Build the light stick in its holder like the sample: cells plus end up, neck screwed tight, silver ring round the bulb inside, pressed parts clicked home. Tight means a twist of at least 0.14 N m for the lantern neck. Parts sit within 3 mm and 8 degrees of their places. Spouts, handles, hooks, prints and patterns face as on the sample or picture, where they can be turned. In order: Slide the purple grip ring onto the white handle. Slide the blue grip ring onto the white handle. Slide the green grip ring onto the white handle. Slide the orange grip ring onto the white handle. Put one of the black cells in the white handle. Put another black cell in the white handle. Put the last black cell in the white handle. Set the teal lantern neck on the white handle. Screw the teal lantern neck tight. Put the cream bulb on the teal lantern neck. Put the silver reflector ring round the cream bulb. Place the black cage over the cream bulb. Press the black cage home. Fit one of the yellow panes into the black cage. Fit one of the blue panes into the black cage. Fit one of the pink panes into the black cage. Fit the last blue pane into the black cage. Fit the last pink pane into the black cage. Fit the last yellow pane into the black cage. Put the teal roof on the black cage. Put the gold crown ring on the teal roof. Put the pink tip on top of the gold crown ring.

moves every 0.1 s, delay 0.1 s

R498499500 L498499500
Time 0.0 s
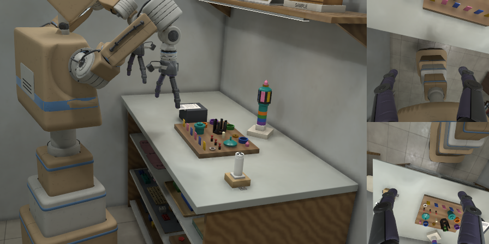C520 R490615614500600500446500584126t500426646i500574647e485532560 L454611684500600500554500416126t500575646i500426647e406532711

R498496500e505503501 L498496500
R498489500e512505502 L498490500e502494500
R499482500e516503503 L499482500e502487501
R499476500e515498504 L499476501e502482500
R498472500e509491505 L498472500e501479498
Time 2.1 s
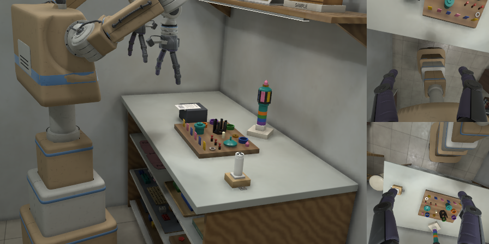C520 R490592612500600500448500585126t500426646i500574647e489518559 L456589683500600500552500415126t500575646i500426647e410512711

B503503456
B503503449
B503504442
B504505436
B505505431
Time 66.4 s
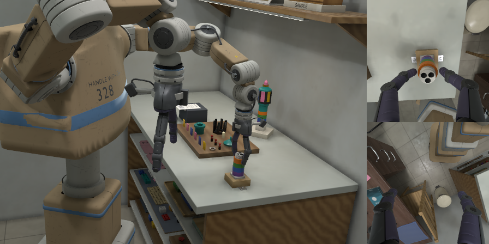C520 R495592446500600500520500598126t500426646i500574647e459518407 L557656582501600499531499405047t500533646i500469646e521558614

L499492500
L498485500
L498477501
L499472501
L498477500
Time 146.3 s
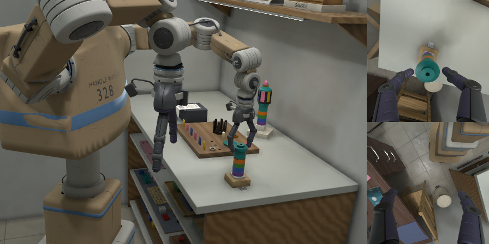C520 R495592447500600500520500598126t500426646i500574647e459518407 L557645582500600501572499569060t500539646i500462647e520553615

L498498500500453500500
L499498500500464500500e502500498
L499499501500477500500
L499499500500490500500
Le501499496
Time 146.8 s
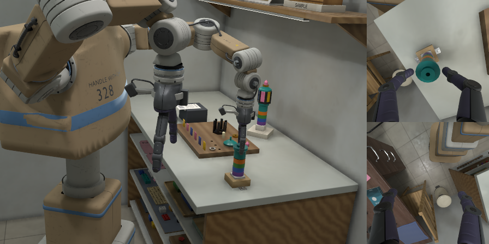C520 R495592446500600500520500598126t500426646i500574647e459518407 L557645582500600501505499600060t500539646i500462647e520554615

L499498500
L498498500500500499500
hold
hold
hold
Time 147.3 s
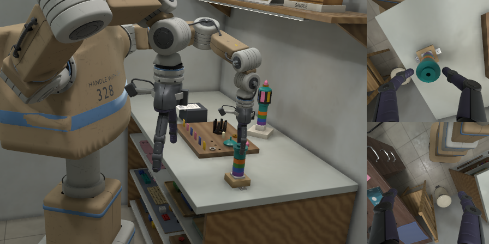C520 R495592446500600500520500598126t500426646i500574647e459518407 L557645582501600501502499600060t500539646i500462647e520553616

Lt500495500i500505500
hold
Lt500495500i500505500
Lt500495500i500505500
Lt500495500i500505500
Lt500499500i500502500
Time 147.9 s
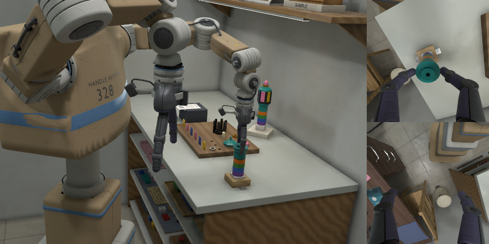C520 R495592447500600500520500598126t500426646i500574647e459518407 L557645582501600501502499600050t500533646i500467647e520553616

Lt500487497i500520495
Lt500474491i500538485
Lt500465485i500549475
hold
L499498500500512500500t500465485i500549474
L499498500500534500500
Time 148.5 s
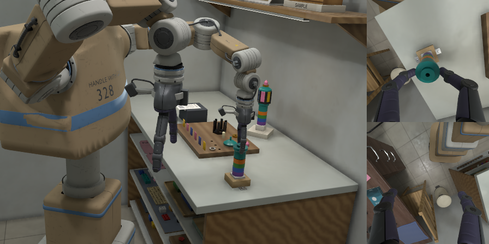C520 R495592447500600500520500598126t500426646i500574647e459518407 L557645582501600501503499600044t500530645i500469646e520553616

L499498500500549500500t500466486
L499498500500554500500e501490494
L499498500500555500500
L499498500501556500500
L498498500501554500500
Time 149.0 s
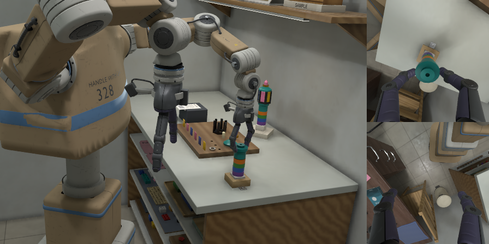C520 R495592447500600500520500598126t500426646i500574647e459518407 L557645582500600500570500572044t500530645i500469646e520549614

L499498500500554500500e501502497
L499498501500555500500
L499499501500556500500e501502498
L498498500500555500500
L498498500500555500500e501503498
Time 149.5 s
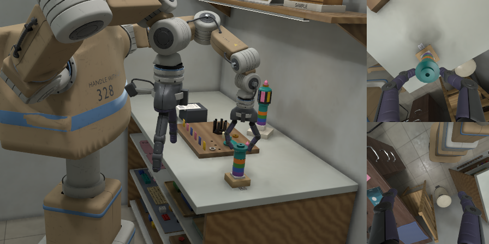C520 R495592447500600500520500598126t500426646i500574647e459518407 L557645582500600500597500477044t500530645i500469646e520548613

L499499500500555500500
L499499500500555500500e501501497
L499498500500550499500e500501500
L498498500500543500500e500502501
L499498500500535500500
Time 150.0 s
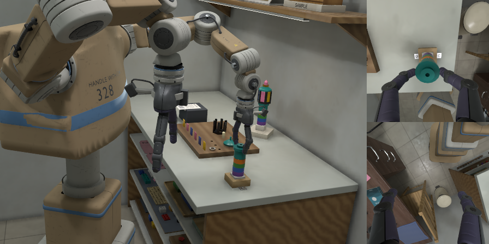C520 R495592446500600500520500598126t500426646i500574647e459518407 L557645582500600500524500403044t500530645i500469646e520548613

L499498500500527500500
L499498500500521500500e501503499
L499498500500518500500
L499499501500512500500
hold
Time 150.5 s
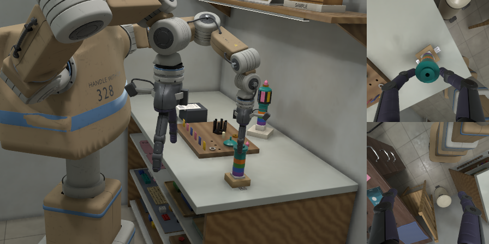C520 R495592446500600500520500598126t500426646i500574647e459518407 L557645582500600500478500403044t500530645i500469646e520549614

hold
L498498500500508500500
L499498500500515500500
L499498500500514500500
L498498500500510500500
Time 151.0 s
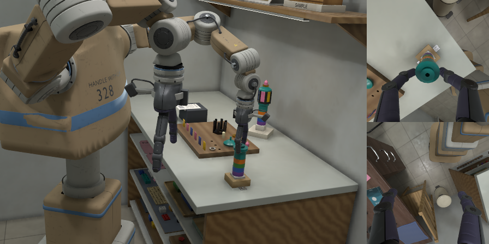C520 R495592446500600500520500598126t500426646i500574647e459518407 L557645582500600500463500407044t500530645i500469646e520548613

L499498500500506499500
L499498500
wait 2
Lt500482495i500528491
Lt500500501i500501500
Lt500502500i500498500
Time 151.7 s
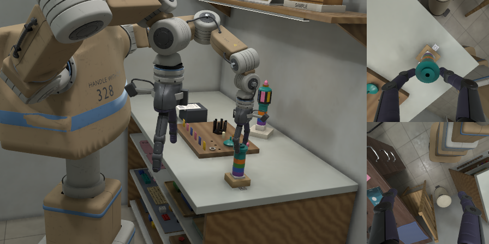C520 R495592446500600500520500598126t500426646i500574647e459518407 L557645582500600500452501412044t500530645i500469646e520548613

Lt500504500i500496500
Lt500507500i500492500
Lt500508500
Lt500505500i500495500
Li500499500
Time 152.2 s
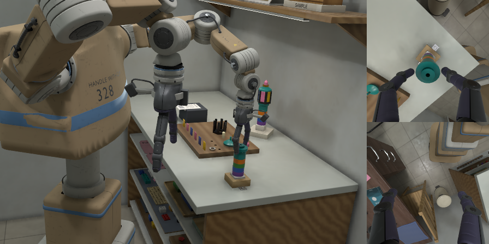C520 R495592446500600500520500598126t500426646i500574647e459518407 L557645582501600500451501413057t500537646i500463647e520547613

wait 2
L499495500
L499488500
L498479502500499500500
L497472505500497500500
L496475512500489500500
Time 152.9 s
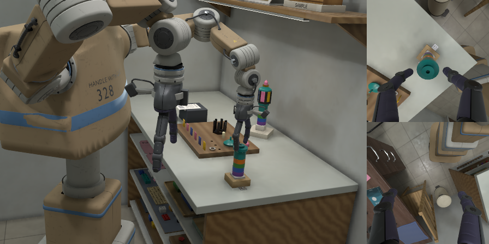C520 R495592446500600500520500598126t500426646i500574647e459518407 L557641583501600500451501413063t500540646i500461647e520545614

L493486523500478501500
L492495531500471501500
L491500533500469500500
L490504536500468500500
L489507540500469500500
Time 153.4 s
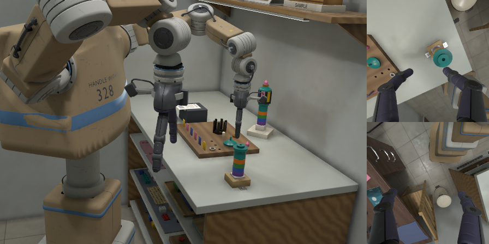C520 R495592447500600500520500598126t500426646i500574647e459518407 L554634595500600500490500400063t500540646i500461647e515543626

L490509542500469500500
L489511543500469500500
L489511543500469500500
L488511544500468500500
L488511545501468500500
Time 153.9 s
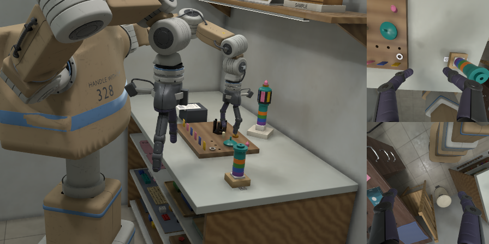C520 R495592447500600500520500598126t500426646i500574647e459518407 L549640618500600499548499412063t500540646i500461647e506549642

L488511544501468500500
L489511543500468500500
L489511543500468500500
L489510541501470500500
L491508535501475500500
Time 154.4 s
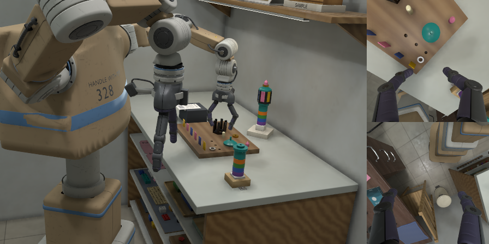C520 R495592447500600500520500598126t500426646i500574647e459518407 L544647643500600499590500457063t500540646i500461647e496555652

L493506527501480500500
L494504518501486500500
L496501510501492499500
hold
L499499500
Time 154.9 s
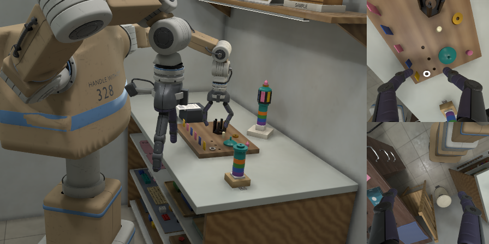C520 R495592447500600500520500598126t500426646i500574647e459518407 L541651657500600500599500489063t500540646i500461647e492557654

L499498499500500500500
L499498499
hold
B499502498
B494507494
